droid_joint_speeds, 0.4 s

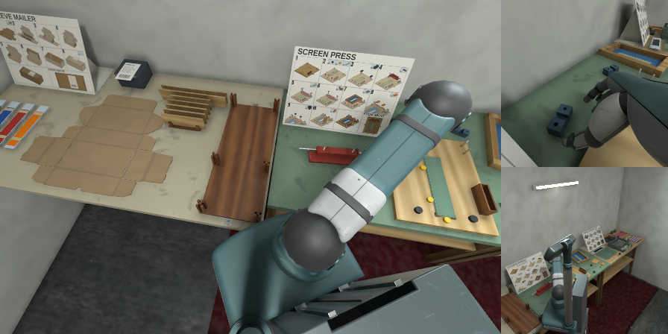R joints 68 62 80 -13 52, 368 -675 27, 59 -18 -79, -30 -95 0, 45, tips 15 6 124, 15 88 125, 6 44 74. Torso joints 695. Base. Camera 2 149 766, 47 -18 -87, -35 -94 0

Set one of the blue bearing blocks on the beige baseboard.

[-0.07, 0.21, -0.30, 0.09, 0.00, 0.52, 0.000, 0.000, 0.000, 0.000, 0.000, 0.000, 0.000, 0.000, 0.000, 0.000, 0.000, 0.000, 0.000]
